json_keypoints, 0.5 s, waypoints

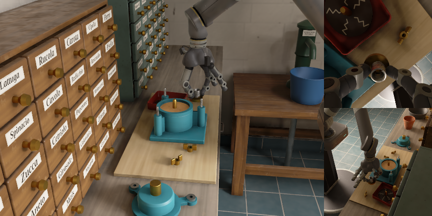R 569 -205 929, 0 0 -100, -71 -71 0, 27, tips 0 -26 176, 30 109 169, 0 24 178, -30 109 169. Camera 394 1028 1453, 22 -88 -43, -97 -24 -2
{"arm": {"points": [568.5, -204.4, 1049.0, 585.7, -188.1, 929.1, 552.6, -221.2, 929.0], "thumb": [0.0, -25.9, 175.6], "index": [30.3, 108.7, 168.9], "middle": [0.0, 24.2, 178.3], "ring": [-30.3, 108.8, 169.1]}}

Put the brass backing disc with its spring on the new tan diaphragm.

{"arm": {"points": [598.6, -115.0, 1119.0, 610.3, -103.7, 999.1, 587.5, -126.5, 999.0], "thumb": [0.0, -11.4, 170.1], "index": [30.3, 97.4, 175.1], "middle": [0.0, -1.3, 167.8], "ring": [-30.3, 99.1, 174.9]}}
